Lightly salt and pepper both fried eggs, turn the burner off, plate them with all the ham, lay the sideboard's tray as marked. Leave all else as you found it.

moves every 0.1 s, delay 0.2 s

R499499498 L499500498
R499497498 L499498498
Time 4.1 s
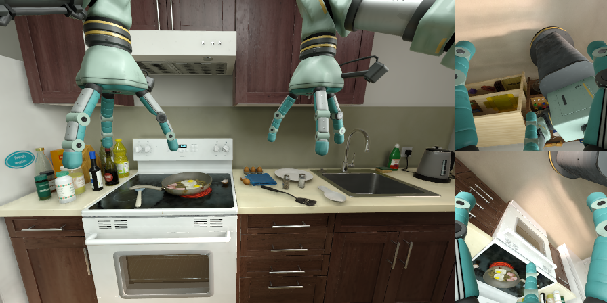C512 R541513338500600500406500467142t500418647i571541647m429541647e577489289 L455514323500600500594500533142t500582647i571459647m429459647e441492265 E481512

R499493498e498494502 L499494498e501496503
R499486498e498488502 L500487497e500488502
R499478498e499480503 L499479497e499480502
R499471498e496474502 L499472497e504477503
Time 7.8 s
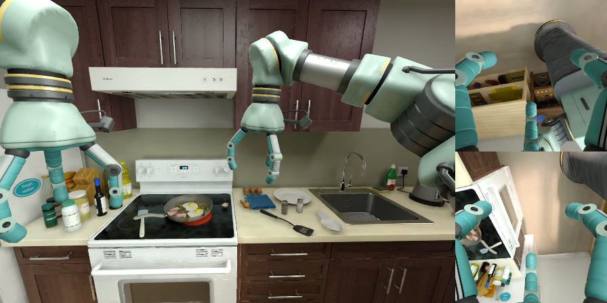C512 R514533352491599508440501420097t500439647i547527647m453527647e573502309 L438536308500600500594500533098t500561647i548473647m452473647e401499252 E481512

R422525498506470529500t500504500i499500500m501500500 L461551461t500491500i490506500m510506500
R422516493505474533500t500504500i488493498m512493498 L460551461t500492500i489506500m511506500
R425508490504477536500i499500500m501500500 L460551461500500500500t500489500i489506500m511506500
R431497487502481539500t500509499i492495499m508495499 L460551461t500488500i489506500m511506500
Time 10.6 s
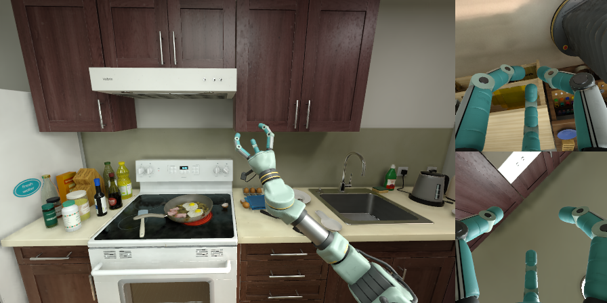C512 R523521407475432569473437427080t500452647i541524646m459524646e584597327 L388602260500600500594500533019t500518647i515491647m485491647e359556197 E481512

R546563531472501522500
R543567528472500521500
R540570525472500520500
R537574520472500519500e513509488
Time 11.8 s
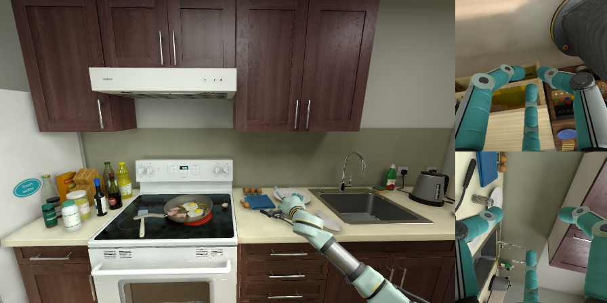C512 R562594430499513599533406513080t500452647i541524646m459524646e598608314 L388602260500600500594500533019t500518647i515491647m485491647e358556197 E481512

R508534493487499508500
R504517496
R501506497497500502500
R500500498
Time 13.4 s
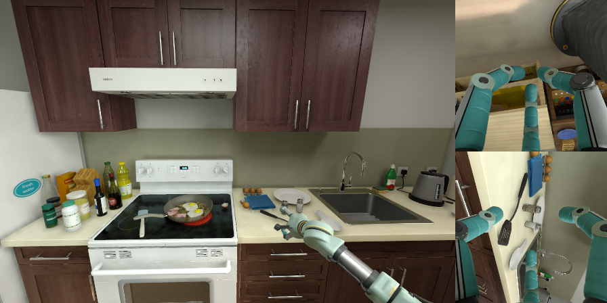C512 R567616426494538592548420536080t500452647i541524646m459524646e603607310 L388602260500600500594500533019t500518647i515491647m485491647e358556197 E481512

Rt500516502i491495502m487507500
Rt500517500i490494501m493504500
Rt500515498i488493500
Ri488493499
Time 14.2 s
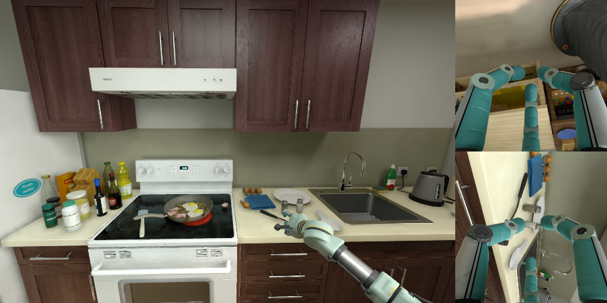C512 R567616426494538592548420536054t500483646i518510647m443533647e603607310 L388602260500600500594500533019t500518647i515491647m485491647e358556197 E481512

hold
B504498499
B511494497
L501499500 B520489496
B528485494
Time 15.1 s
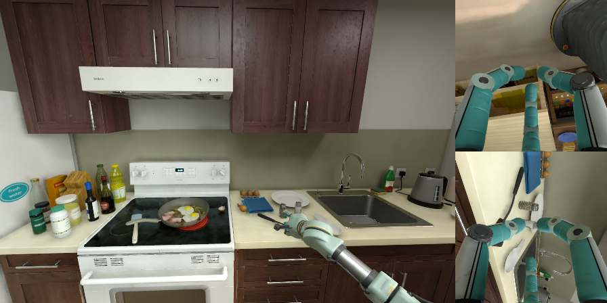C512 R567615427494537593548420536051t500483646i515509647m442533647e603607312 L388602261500600501594500533019t500518647i515491647m485491647e359556199 E481512

B555470487
B557469487
B558468487
B558467487
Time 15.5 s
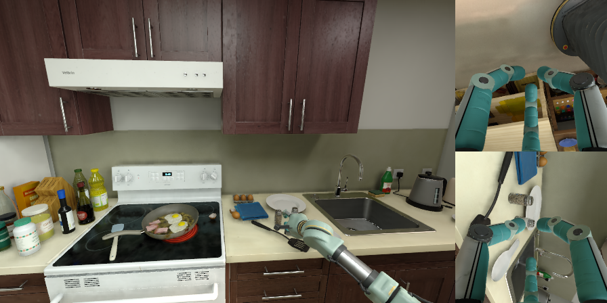C512 R567616427494538592548420536051t500483646i515509647m442533647e603607311 L388602260500600500594500533019t500518647i515491647m485491647e358556198 E481512

B556468487
B553470487
B549473488
B544475490
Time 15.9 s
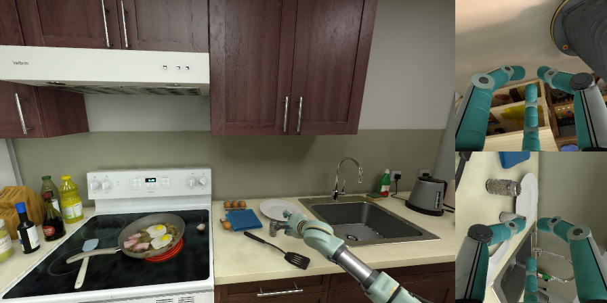C512 R567616426494538592548420536051t500483646i515509647m442533647e603607310 L388602260500600500594500533019t500518647i515491647m485491647e359556196 E481512

B539479492
B532483493
B524487494
B516491496
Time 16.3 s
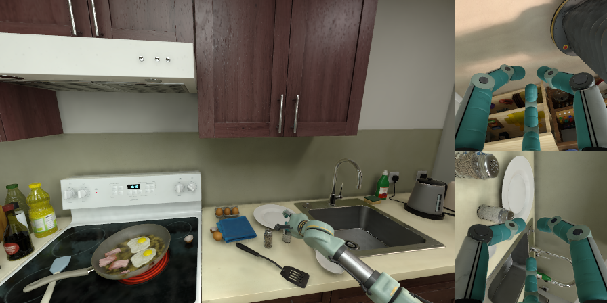C512 R567616426494538592548420536051t500483646i515509647m442533647e603607309 L388602259500600500594500533019t500518647i515491647m485491647e358556196 E481512

hold
hold
hold
hold
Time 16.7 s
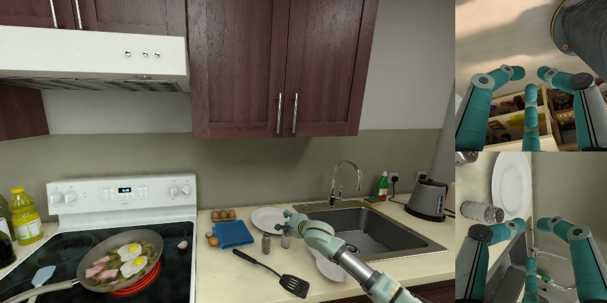C513 R567616425494538592548420536051t500483646i515509647m442533647e603607308 L388602259500600500594500533019t500518647i515491647m485491647e358556195 E481512

hold
hold
hold
hold
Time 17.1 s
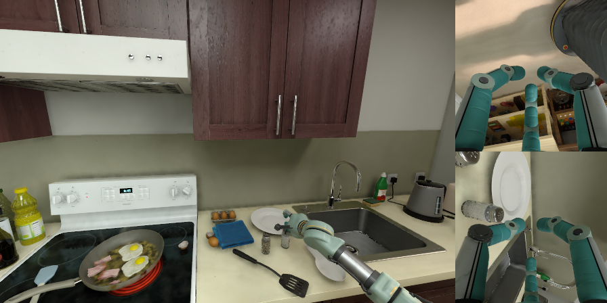C512 R567615427494537593548420536051t500483646i515509647m442533647e603607311 L388602260500600501594500533019t500518647i515491647m485491647e359556198 E481512

hold
hold
hold
hold
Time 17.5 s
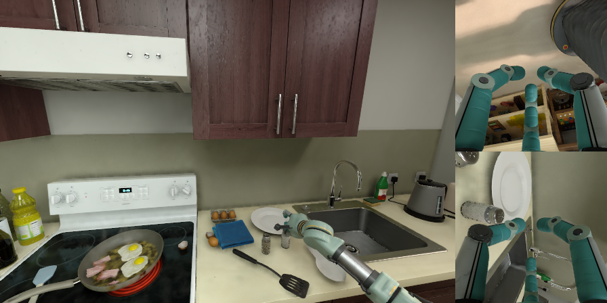C512 R567616426494538592548420536051t500483646i515509647m442533647e603607310 L388602260500600500594500533019t500518647i515491647m485491647e358556197 E481512

hold
E501506
E503527
E507557
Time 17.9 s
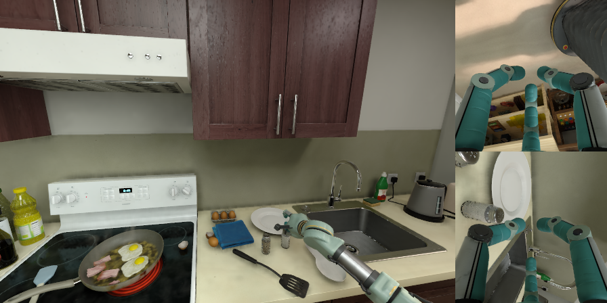C512 R567616426494538592548420536051t500483646i515509647m442533647e603607311 L388602260500600500594500533019t500518647i515491647m485491647e358556197 E481512

E511586
E512599
E511589
E507560
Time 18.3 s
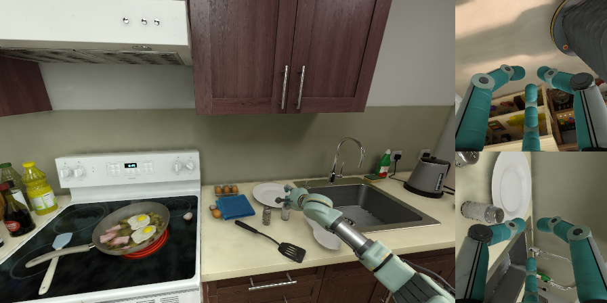C522 R571611425496538593548420535051t500483646i515509647m442533647e605603308 L389598262500600500595500531019t500518647i515491647m485491647e358552200 E482522

hold
hold
hold
hold
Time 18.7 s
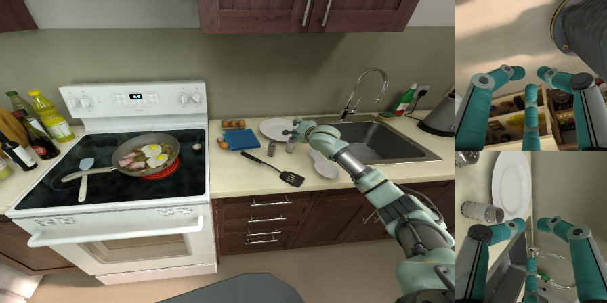C539 R579605424499538593550420533051t500483646i515509647m442533647e608596306 L390591268500600500596500527019t500518647i515491647m485491647e357545207 E484539

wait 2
R499503498
R497509497
R495519496
R494527495
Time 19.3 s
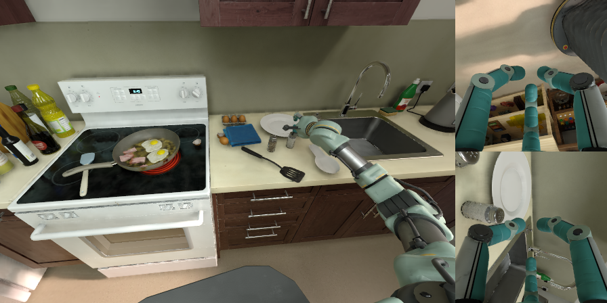C540 R579605424499538593550420533051t500483646i515509647m442533647e608596306 L390590269500600500596500527019t500518647i515491647m485491647e357545208 E485540

R495532495
R496531496
R498524497
R499516498
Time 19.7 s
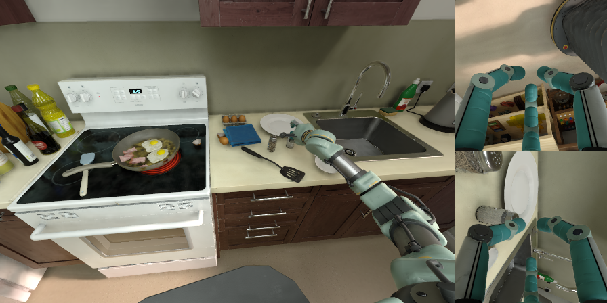C540 R577614423499538593550420533051t500483646i515509647m442533647e606600304 L390591269500600500596500527019t500518647i515491647m485491647e357545208 E485540

R501507499
R500502499
hold
hold
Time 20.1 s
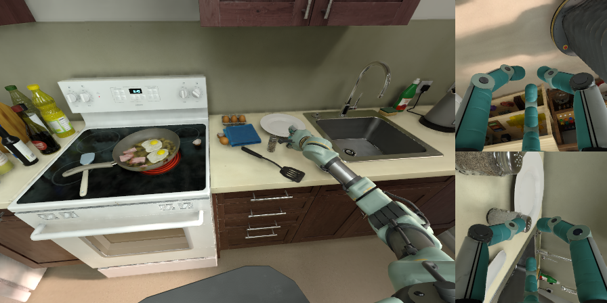C540 R577620422499537593550420533051t500483646i515509647m442533647e605604303 L390590269500600500596500527019t500518647i515491647m485491647e357545208 E485540

R500502501
R500506503
R500513508
R500520513
R500525517
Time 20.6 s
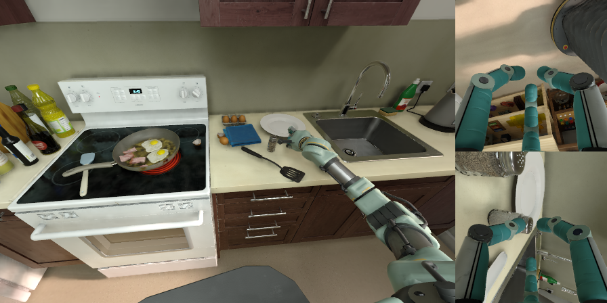C540 R577621423499538593550420533051t500483646i515509647m442533647e604604303 L390590269500600500596500527019t500518647i515491647m485491647e357545208 E485540

R500528520
R502527520
R502524518
R505517513
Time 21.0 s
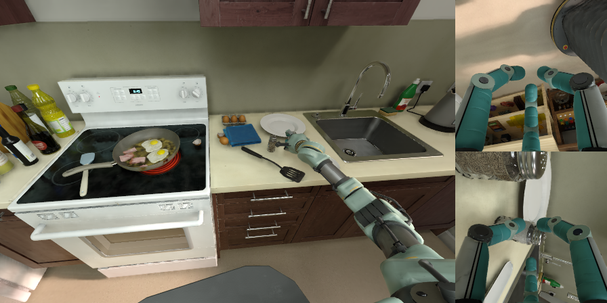C540 R576630429499538593550420533051t500483646i515509647m442533647e599606306 L390591269500600500596500527019t500518647i515491647m485491647e357545208 E485540

R506511509
R506505504
R505501501
hold
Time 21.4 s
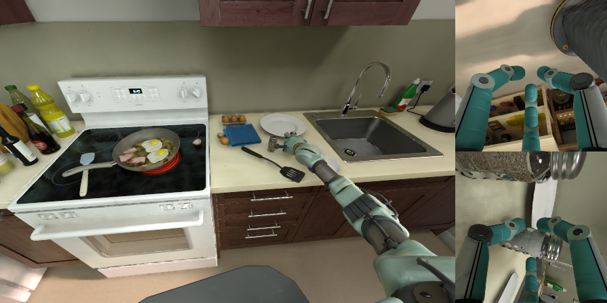C540 R578636434499538593550420533051t500483646i515509647m442533647e593606310 L390591269500600500596500527019t500518647i515491647m485491647e357545208 E485540

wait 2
Ri500501500
hold
Rm516491501
Rm519489501
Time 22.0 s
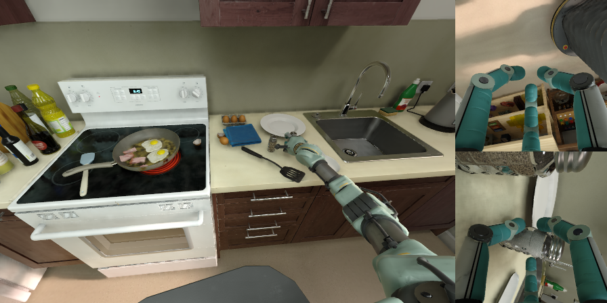C540 R579637435499538593550420533052t500483646i515509647m442533647e593606311 L390591269500600500596500527019t500518647i515491647m485491647e357545208 E485540

Rm519489500
Rm516491499
Rm515492499
Ri499500500m514492499
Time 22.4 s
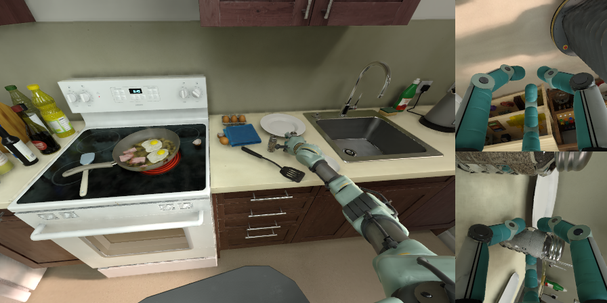C540 R579637435499538593550420533037t500483646i515509647m461522648e593606311 L390591269500600500596500527019t500518647i515491647m485491647e357545208 E485540

Rm515492498
Rt500501500i497500499m515491497
R500499499t500502500i495501498
Rt500503500i493502498
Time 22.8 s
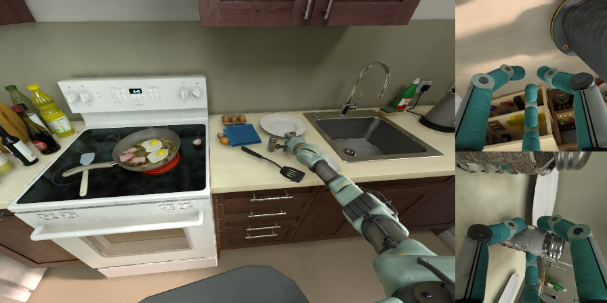C540 R579636435499537593550420533035t500482647i517508647m467520649e593606311 L390590269500600500596500527019t500518647i515491647m485491647e357545208 E485540

Rt500505499i491504497
Rt500505498i489505496
hold
hold
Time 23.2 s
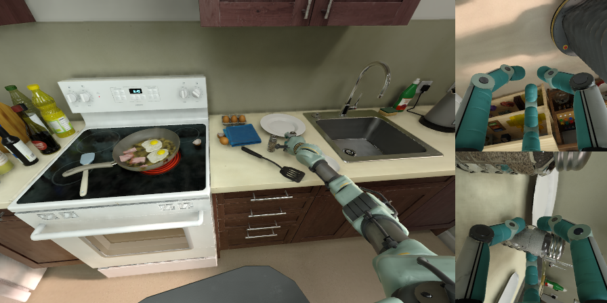C540 R579636435499538593550420533034t500483647i516509647m466521649e593606311 L390591269500600500596500527019t500518647i515491647m485491647e357545208 E485540

R501495499
R500490498
R500479498
R497468497e511488502
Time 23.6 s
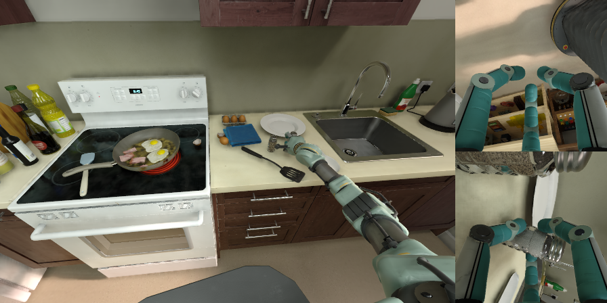C540 R579636435499538593550420533034t500484647i514510646m465520649e593606311 L390591269500600500596500527019t500518647i515491647m485491647e357545208 E485540

R493456494
R486447490
R476443485500499500500
R467444479500497500500
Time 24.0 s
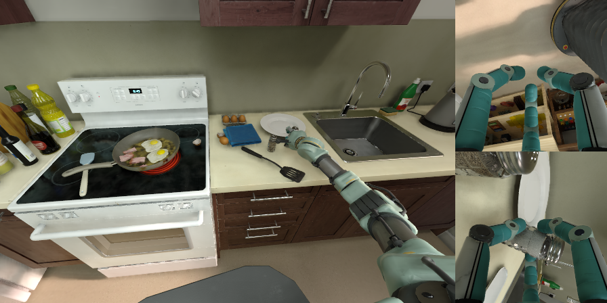C540 R577626433499538593550420533034t500484647i514510646m464519649e596603311 L390590268500600500596500527019t500518647i515491647m485491647e357545207 E485540

R457455473500495500500
R449466468501492500500
R442479464501490500500e498505497
R437488462500487500500
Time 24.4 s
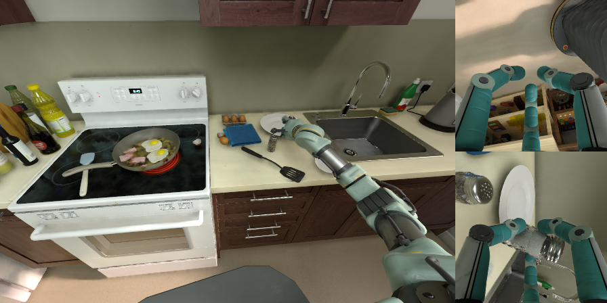C540 R566609427496538593549420535034t500484647i514510646m464519649e600600310 L390590269500600500596500527019t500518647i515491647m485491647e357545208 E485540

R434493460500486500500
R433496460500486500500
R433496460500486500500
R434495460500486500500e482511504
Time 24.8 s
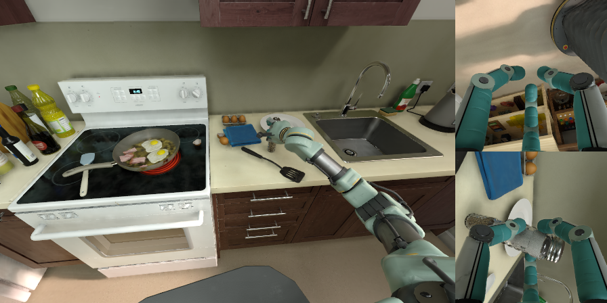C540 R548606416485538592544420540034t500484647i514510646m464519649e599603309 L390591269500600500596500527019t500518647i515491647m485491647e357545208 E485540

R434495460500486500500e481510506
R434495460500486500500e478510507
R434495460500486500500e473511508
R434494460500486500500e470511508
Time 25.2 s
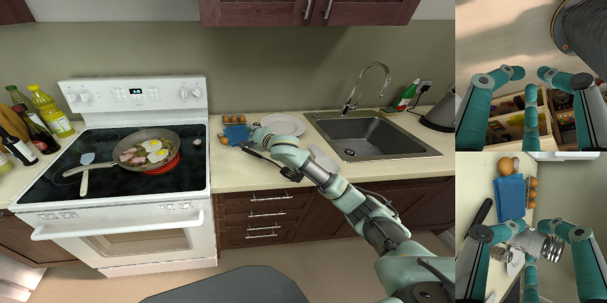C540 R522605401469538587536420547034t500484647i514510646m464519649e594607309 L390591269500600500596500527019t500518647i515491647m485491647e357545208 E485540

R434494460500486500500e467510508
R434495460500486500500e464510509
R434495460500486500500e462509509
R434495460500486501500e460508508
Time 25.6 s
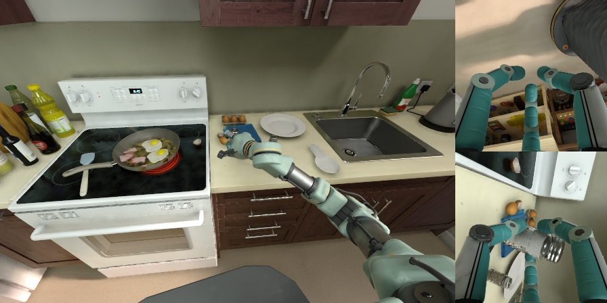C540 R499603388456538581528420552034t500484647i514510646m464519649e584611312 L390591269500600500596500527019t500518647i515491647m485491647e357545208 E485540

R434495460500485501500
R435495461500486500500
R440495463500487500500
R447495467500488500500
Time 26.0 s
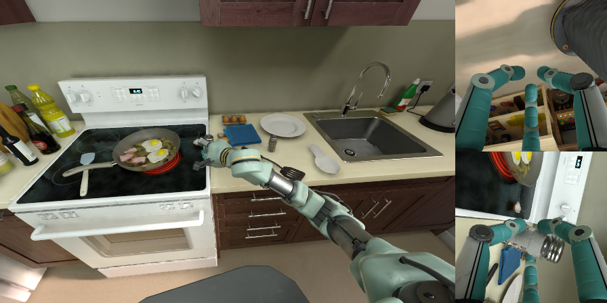C540 R476602374443537573519420556034t500484647i514510646m464519649e571614314 L391591269500600500596500527019t500518647i515491647m485491647e357545208 E485540

R461496475500491500500
R474497483500494500500
R487498491
hold
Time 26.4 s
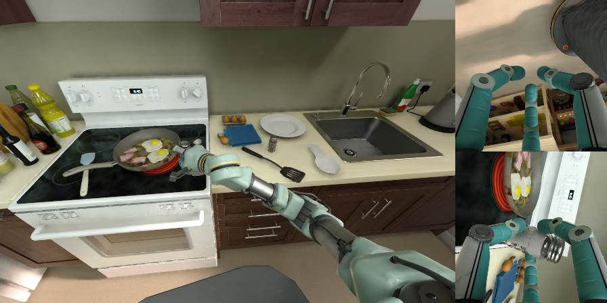C540 R459601364434538565512420558034t500484647i514510646m464519649e558615316 L391591269500600500596500527019t500518647i515491647m485491647e358545208 E485540

R500498498
hold
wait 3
R503498499e503497503
hold
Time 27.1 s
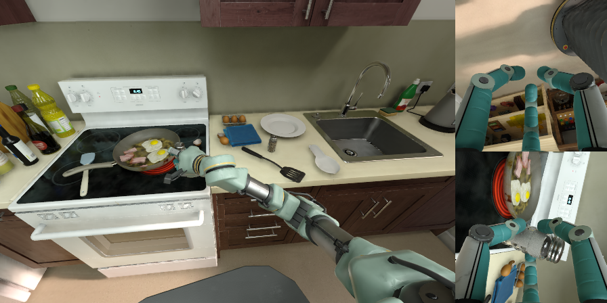C540 R456601363433538564511420559034t500484647i514510646m464519649e555616316 L391591269500600500596500527019t500518647i515491647m485491647e357545208 E485540

hold
hold
hold
B502501500
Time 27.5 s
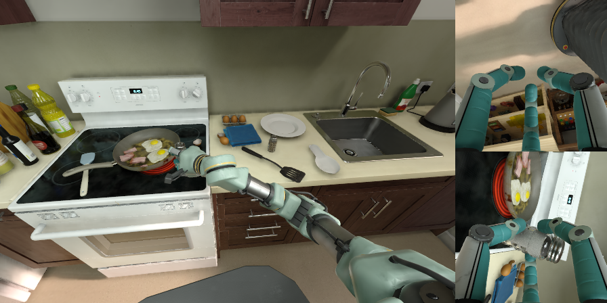C540 R457601363433538564511420559034t500484647i514510646m464519649e556615316 L391591269500600500596500527019t500518647i515491647m485491647e357545208 E485540

B508504499
B518509498
B528514497
B536518497
B543522496
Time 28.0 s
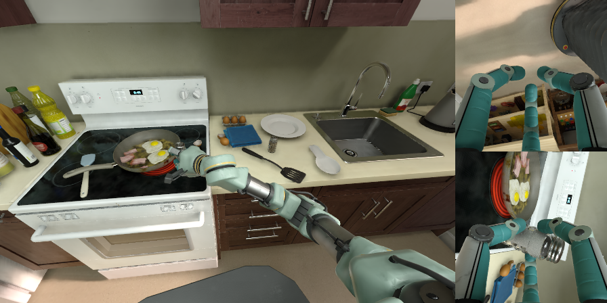C540 R456601363433537564511420558034t500484647i514510645m464519649e554615318 L390590269500600501596500527019t500518647i515491647m485491647e356545210 E485540

B549525495
B553527494
B555527494
B556528495
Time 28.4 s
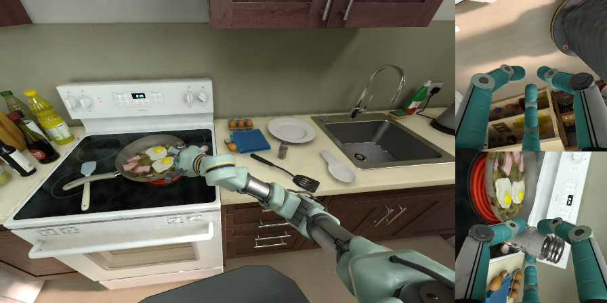C540 R456601363433538564511420559034t500484647i514510645m464519649e556615317 L390591269500600500596500527019t500518647i515491647m485491647e357544209 E485540

B555527495
B551526495
B546523495
B540520496
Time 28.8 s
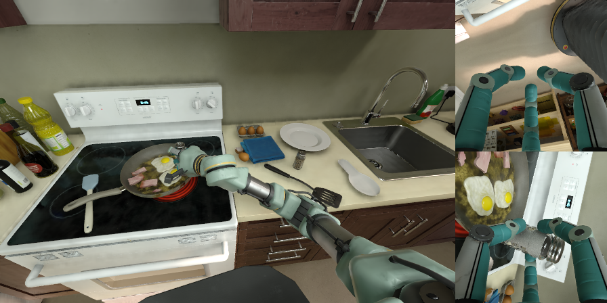C540 R457601363433538564511420559034t500484647i514510645m464519649e556615316 L391591269500600500596500527019t500518647i515491647m485491647e357544208 E485540

B532516497
B523512497
B514507498
R503497497
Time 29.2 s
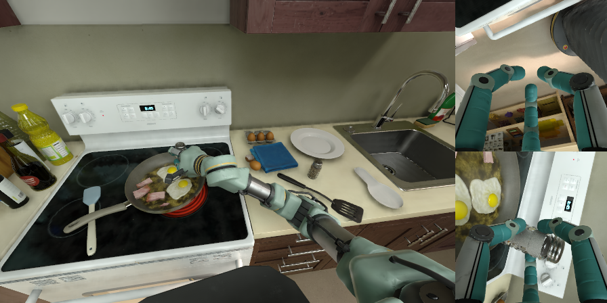C541 R458601362433538564511420559034t500484647i514510645m464519649e558615315 L391591268500600500596500527019t500518647i515491647m485491647e359544206 E485540

hold
hold
hold
hold
